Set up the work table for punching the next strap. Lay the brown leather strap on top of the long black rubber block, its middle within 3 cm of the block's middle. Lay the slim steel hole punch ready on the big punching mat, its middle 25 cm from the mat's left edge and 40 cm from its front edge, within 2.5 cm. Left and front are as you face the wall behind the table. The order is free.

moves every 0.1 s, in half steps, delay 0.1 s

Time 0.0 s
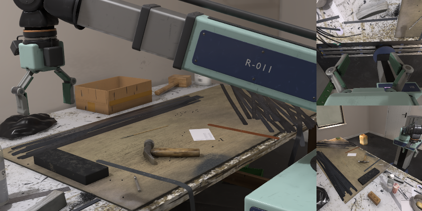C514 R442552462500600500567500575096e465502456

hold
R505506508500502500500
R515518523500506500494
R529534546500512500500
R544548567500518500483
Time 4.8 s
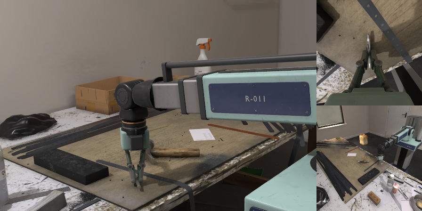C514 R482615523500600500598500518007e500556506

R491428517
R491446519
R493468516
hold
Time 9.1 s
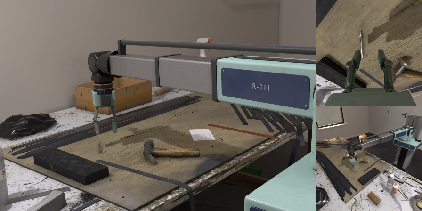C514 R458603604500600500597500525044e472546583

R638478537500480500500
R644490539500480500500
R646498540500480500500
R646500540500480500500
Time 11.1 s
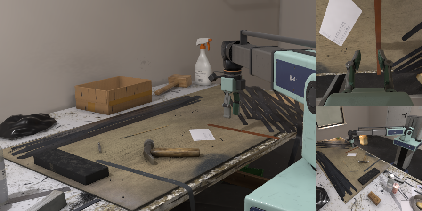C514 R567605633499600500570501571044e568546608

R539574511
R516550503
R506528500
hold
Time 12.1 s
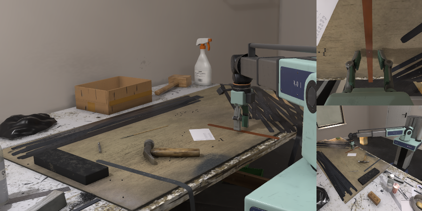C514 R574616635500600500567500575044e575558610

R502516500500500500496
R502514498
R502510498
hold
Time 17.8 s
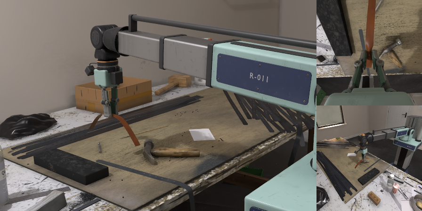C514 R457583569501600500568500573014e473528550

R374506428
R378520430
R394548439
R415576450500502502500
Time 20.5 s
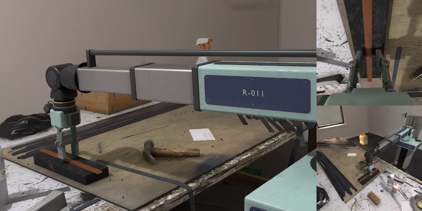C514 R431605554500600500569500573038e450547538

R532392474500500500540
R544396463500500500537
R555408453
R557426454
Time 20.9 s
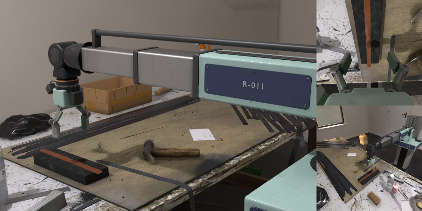C514 R437588549500600500569500573096e456533533

R551446457
R538468468
R521482481
hold
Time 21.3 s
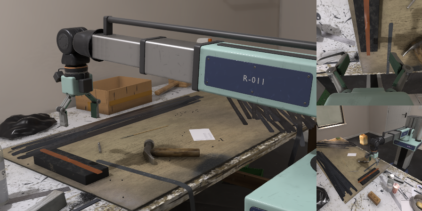C514 R444581543500600500569500573096e463527527

hold
hold
hold
hold
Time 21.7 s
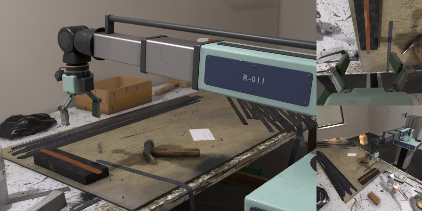C514 R444581543500600500569500573096e463527527

hold
hold
hold
hold
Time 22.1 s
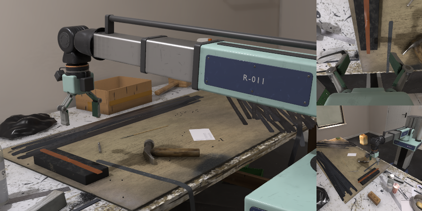C514 R444581543500600500569500573096e463527527

done
